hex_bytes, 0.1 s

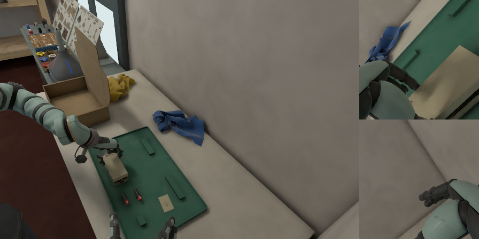R -35 388 182, 6 15 99, 100 1 -6, 81, tips 13 -10 103, 18 89 104, 3 90 105. L -193 636 515, 1 100 0, -83 0 -56, 30, tips 13 -10 105, 13 -67 105, 6 -37 53. Base. Camera 678, 5 64 76, 100 -7 0

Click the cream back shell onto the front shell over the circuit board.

8008008008008008000008008008008008008008008008007FC80081E8097E57FED17800800800800800800800800800800800800
